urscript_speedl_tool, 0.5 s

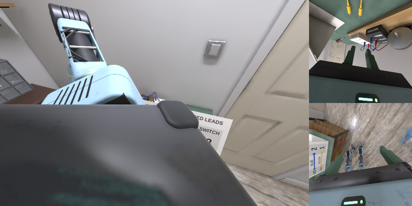R 370 248 -159, 0 100 0, 31 0 -95, 110. L -191 456 491, 75 59 30, -33 -6 94, 32. Base. Head 72 42. Camera 609, 0 67 74, 100 0 0

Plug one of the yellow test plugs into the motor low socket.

speedl(in_tool([0.000, 0.000, 0.000, 0.00, 0.00, 0.00]), a=5) # right
rq_move(0) # right
speedl(in_tool([0.142, -0.038, 0.071, -0.01, -0.05, -0.13]), a=5) # left
rq_move(182) # left
set_base([0.000, 0.000, 0.000])
set_head([0.00, 0.00])
